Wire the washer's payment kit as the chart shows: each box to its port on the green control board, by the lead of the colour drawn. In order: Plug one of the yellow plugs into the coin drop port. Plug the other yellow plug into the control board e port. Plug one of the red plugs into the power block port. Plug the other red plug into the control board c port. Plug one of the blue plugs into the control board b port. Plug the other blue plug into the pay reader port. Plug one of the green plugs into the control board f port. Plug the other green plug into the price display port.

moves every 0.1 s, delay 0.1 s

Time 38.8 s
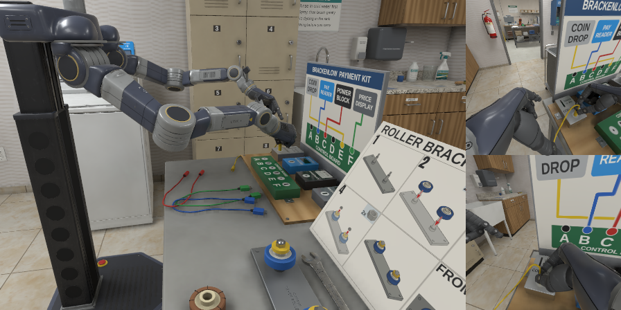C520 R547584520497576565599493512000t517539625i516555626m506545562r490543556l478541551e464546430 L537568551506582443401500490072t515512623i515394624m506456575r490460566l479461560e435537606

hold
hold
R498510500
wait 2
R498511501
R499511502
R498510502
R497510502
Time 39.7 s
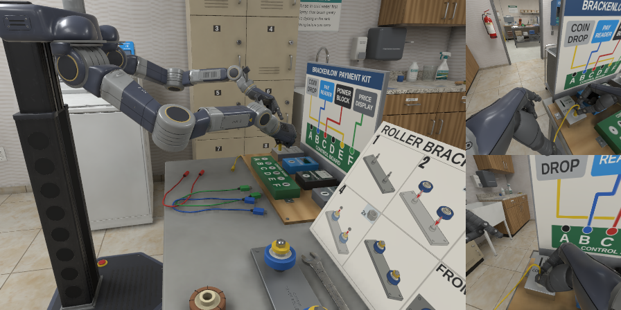C520 R547584520498576565599493512000t517539625i516554626m506545562r490543556l478541551e464546430 L537568551506582443401500490072t515512623i515394624m506456575r490460566l479461560e436537606

R496511501
R496511500
R497511500
R498510499
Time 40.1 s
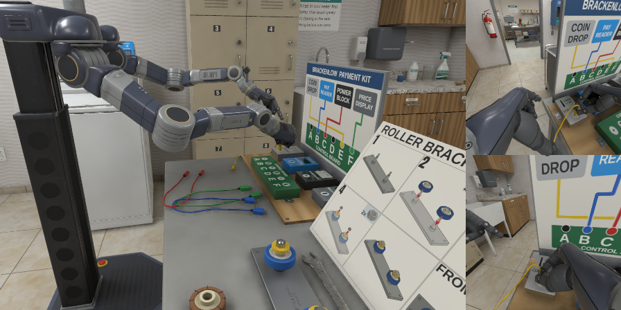C520 R547584520498576565599492512000t517539625i516555626m506545562r490543556l478541551e464546430 L538568551506582443401500490072t515512623i515394624m506456575r490460566l479461560e436537606

R498510500
R498511501
hold
hold
hold
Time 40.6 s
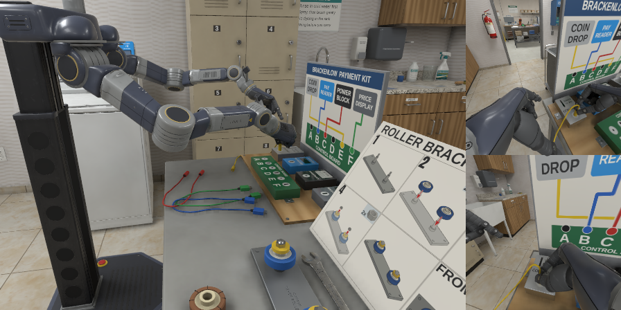C520 R547584520498576565599493512000t517539625i516555626m506545562r490543556l478541551e464546430 L537568551506582443401500490072t515512623i515394624m506456575r490460566l479461560e435537606

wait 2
R498510502
R499510502
R498510502
R497510503
R496511502
R496511500
hold
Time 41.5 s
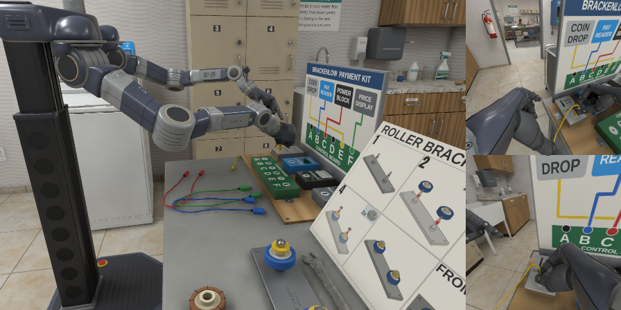C520 R547584520498576565599493512000t517539625i516555626m506545562r490543556l478541551e464546430 L538568551506582443401500490072t515512623i515394624m506456575r490460566l479461560e436537606

R498510500
hold
R498511501
hold
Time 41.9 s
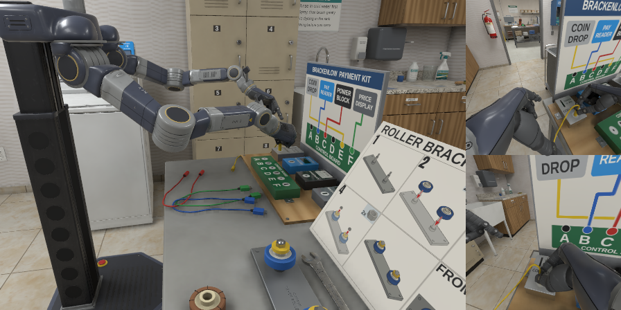C520 R547584520498576565599493512000t517539625i516554626m506545562r490543556l478541551e464546430 L537568551506582443401500490072t515512623i515394624m506456575r490460566l479461560e435537606

hold
R497510501
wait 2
R497508501t500522491i504478491m500499501r500499501l500500501
R498506501t499508495i502492496m500499505r500498503l501498502
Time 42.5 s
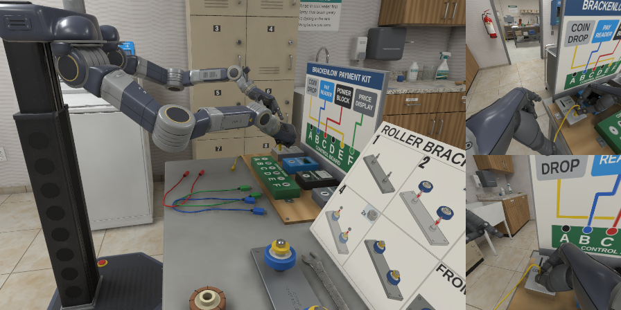C520 R547584520498576565599493512000t517539625i516555626m506545562r490543556l478541551e464546430 L538568551506582443401500490072t515512623i515394624m506456575r490460566l479461560e436537606

R498503502t498493499i499509500m500499508r500499505l501498505
R498501502t497488499i498513499m500501508r500499506l501498507
R498499501t497487500i498514499m500500504r500499504l500499506
R499497500i499508499m500500502r500500502
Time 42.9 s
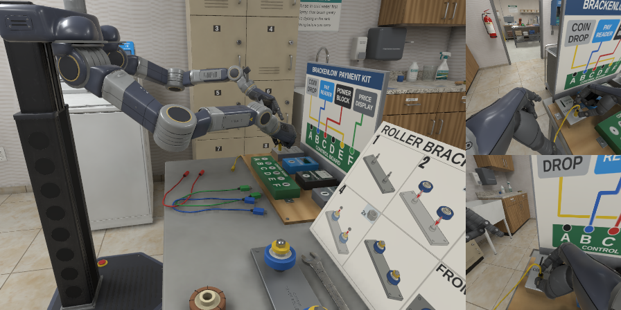C520 R547585520497577564599494513009t515531624i515564626m507545571r490541562l479539557e464546430 L538569551506582443401500490072t515512623i515394624m506456575r490460566l479461560e435537606

Rt500497500i500502500m500500502r500500502
Rm500500502r500500502e502496500
R499496497t500501500r500500502
R499492494t500501500i500499500m500499501
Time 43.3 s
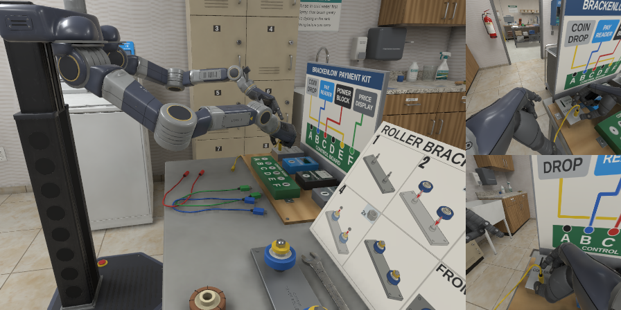C520 R547584520497577564599494513016t515525624i515568625m507544573r490541564l478539559e465545430 L538568551506582443401500490072t515512623i515394624m506456575r490460566l479461560e435537607

R499488490r500499501
R500483487
R500476487
R499470489
